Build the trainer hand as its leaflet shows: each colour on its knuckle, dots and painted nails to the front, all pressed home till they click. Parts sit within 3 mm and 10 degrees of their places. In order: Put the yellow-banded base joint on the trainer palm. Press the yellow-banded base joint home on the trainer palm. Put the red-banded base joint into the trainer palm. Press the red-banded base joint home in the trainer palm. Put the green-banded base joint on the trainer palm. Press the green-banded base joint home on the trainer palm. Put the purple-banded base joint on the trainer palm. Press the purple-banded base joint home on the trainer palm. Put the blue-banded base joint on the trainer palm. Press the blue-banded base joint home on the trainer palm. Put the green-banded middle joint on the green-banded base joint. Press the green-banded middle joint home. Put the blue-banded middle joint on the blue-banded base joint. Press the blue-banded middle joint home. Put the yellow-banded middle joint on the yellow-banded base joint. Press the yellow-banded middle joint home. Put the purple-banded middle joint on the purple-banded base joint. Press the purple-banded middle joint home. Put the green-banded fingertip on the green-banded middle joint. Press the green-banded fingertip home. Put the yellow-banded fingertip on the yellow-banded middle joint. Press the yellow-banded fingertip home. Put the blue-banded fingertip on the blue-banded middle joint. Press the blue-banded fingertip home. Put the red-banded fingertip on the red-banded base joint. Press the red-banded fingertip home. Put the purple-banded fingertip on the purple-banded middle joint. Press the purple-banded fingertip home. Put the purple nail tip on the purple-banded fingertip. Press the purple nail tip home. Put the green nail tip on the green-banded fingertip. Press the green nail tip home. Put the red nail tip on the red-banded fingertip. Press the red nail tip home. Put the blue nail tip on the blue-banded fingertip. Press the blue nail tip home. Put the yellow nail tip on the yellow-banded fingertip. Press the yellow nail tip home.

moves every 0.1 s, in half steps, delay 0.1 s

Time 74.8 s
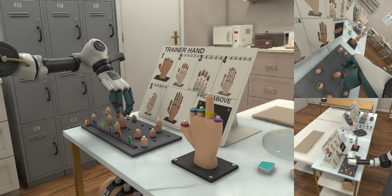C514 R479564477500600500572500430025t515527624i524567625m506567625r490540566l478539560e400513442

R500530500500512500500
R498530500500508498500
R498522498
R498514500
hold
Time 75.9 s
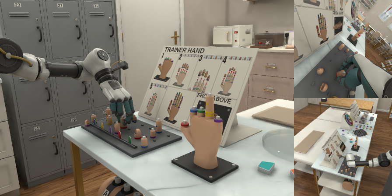C514 R480572477501600500566500425018t515531625i524563626m506564626r490540566l478539560e401511445

Rt500500499i500494500m500499500
Rt500504499i499498499m500498499
Rt501511496i499497498m500496497r500500498l501500498
Rt502513496r500500497
Rt502511497i499496499l501500497
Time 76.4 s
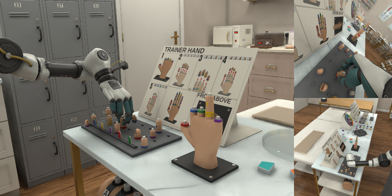C514 R480572477501600500566500425014t515531624i524560625m507561625r490540566l479539559e401511445

Rm499494498r500500497
Rt501509498i499494498r500500497l500500498
R498488498l500500498
R496480499i499495498m500495498r500500497l500500498
R498470498
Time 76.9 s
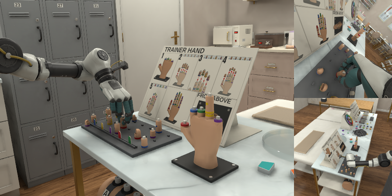C514 R480572477501600500566500425013t515532624i524560625m506561625r490540561l479540556e401511444

R498462500t501511497r500501497l500501498
R498456500
R496456501
R496470499r500501498l500501498
hold
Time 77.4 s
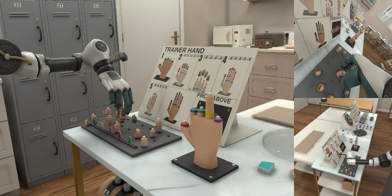C514 R480563477501600500566500425013t515532624i524560625m506561625r490541558l478541553e401512444

R498496498
Rr499502499
hold
R503492493500496500500
R513482481500490500500
R524474467500480500500
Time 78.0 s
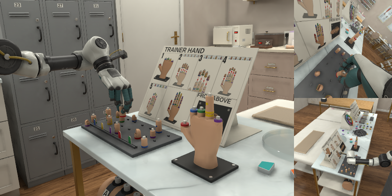C514 R480562476501600500567500426013t515532624i524560625m506561625r490543556l478542551e401512443

R536470454500468500500
R544472444498456500500
R550472437498450500500
R550474435498448500500
R552472434500448500500
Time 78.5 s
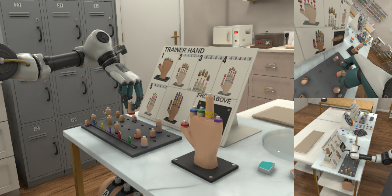C514 R489556465500600499585500448013t515532624i524560625m506561625r490543556l478542551e405515428

R552474434500446500500t500512496
R552472434500448500500i499495498m500495498
R550474433498448498500t501514496i499494498m500494498
R552472432500448498500i499493498m500493497
R550474435500448500500
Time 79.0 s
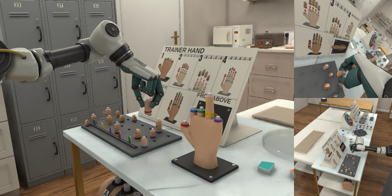C514 R503551449500600498599500490013t514533624i524560625m506562625r490543556l478542551e414511402

R552472434500446500500i498493498
R552474434500448500500
R552474434500448498500
R549478439500452498500
R542482447500458498500
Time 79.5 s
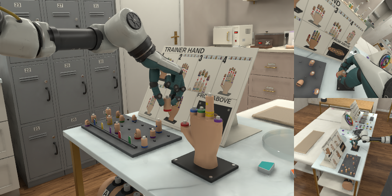C514 R516546432501600497594500534013t514533624i524560625m507562625r490543556l478542551e426492378

R534488456500470500500
R524492469500482500500
R514496481
R504500491
R499502496
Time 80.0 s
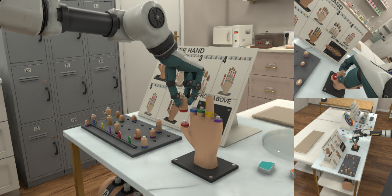C514 R524544422502600498584499555013t514533624i524560625m507562625r490543556l478542551e431483374

hold
R498498500
R498496502500498500500
hold
Rt503514496
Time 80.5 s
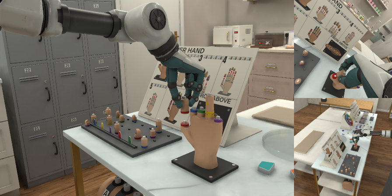C514 R524544422502600498583499555013t514533624i524560625m507562625r490543556l478542551e431483374

R496496501
hold
hold
hold
R498502500
R498508500502502502500
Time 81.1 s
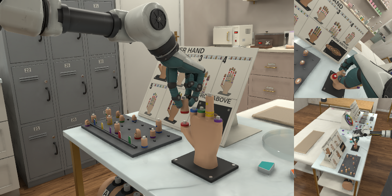C514 R524544422502600498583499556013t515533624i524560625m507562625r490543556l478542551e431483374

R498512498505502503500
R498510498505502503500
R498510498
R496510501
R496508501
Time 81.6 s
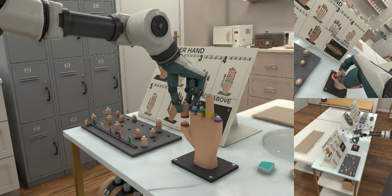C514 R524547422500600500584500555013t515533624i524560625m507562625r490543556l478542551e431485376

R496506501
R498504502
R498504502
R498504500
R496504499
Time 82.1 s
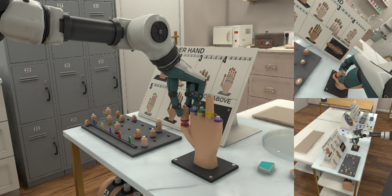C514 R524550422500600500584500555013t515533624i524560625m507562625r490543556l478542551e431486378

hold
Rt501510497i499495498m499495498
hold
hold
Rt500505498i500497499m500497499
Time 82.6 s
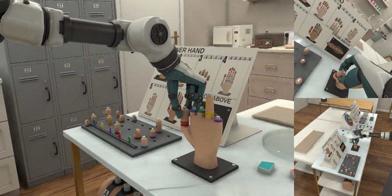C514 R524551422500600500584500555013t515533624i524560625m506562625r490543556l478542551e431487378

Rt501500500i500500501m501500500
Rt500498500i500502500m501502500
Rt500496500i500504500m500504500
Rt500495500i500506500m500506500r500499502l500499501
Rr501497503l500499504
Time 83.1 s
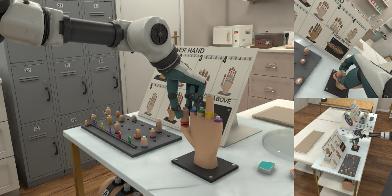C514 R524551422500600500584500555018t515530624i524562625m507564625r490543556l478542551e431487378

Rm500502500r500499505l500499503
Rr500499503l501499505
R498490502m500499500r500501505
R498478502r500499505l500500503
R496466503l500500502
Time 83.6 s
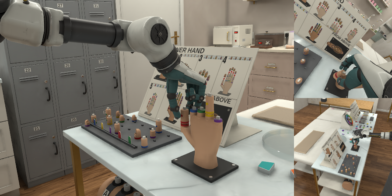C514 R524551422500600500584500555026t515526624i524567626m506568625r490541561l478540557e431487378

R496458501r500499503
R503460505
R513466512l501500501
R520480516
R520490516l501499501
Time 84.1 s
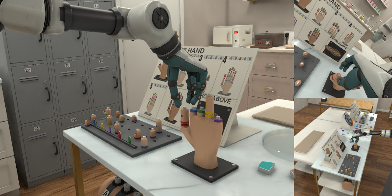C514 R525543423501600500584499555026t515526624i524567626m507567625r490540566l478540559e432483376

R515498511
R506502507
R498504500
R496506501
R496508499
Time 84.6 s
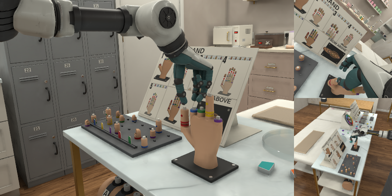C514 R529543425500600500584500555026t515526624i524567626m507567625r490540566l479539560e434485382

R496512501
R498512500
R496518501
R496520499
R496520499
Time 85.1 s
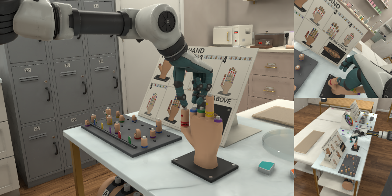C514 R529545425501600500584499555025t515527624i524567626m507567625r490540566l479539560e434487384

R498520498
hold
hold
Rt499499501
hold
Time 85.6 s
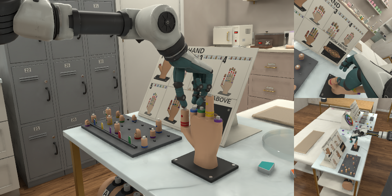C514 R529545424501600500584500555026t516526624i524567626m507567625r490540566l479539560e434487385

Ri500498500m500499500
R494512499t499500501i500499500
R494504501
R496492501
R493482506t498499501
R480476520500498498500t498499500
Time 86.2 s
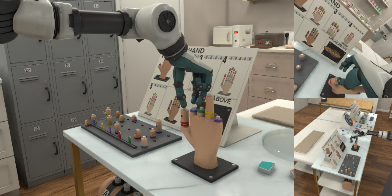C514 R529544424500600500584500554024t515527625i524566626m506566625r490540566l479539560e434486383

R460476543500496498500t500500499
R438484566500494500500
R425492583500492500500
R419502592500492500500
R421510592500492500500
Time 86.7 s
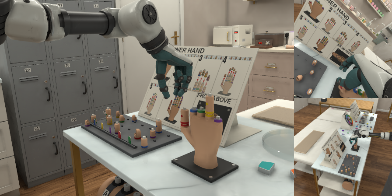C514 R517541438501600500581500558024t515527624i524566626m506566625r490540566l479539560e430488379

R419516592500492502500
R421518592500492502500
R421522592500492500500
R421524592500492500500
R421528592500492500500
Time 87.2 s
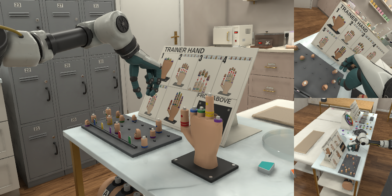C514 R498546460501600500578500563025t515527624i524566626m506566625r490540566l479539560e421503389

R421528592500492500500
R422528589500492500500
R422528587500492500500
R422530587500492500500
R424532587500492500500
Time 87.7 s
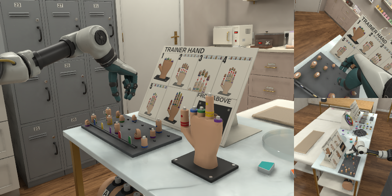C514 R479554482500600500573500568025t515527624i524566626m506566625r490540566l479539560e405516410

R432528577500492500500
R443526562500494500500
R462522542
R475518528
R487512515
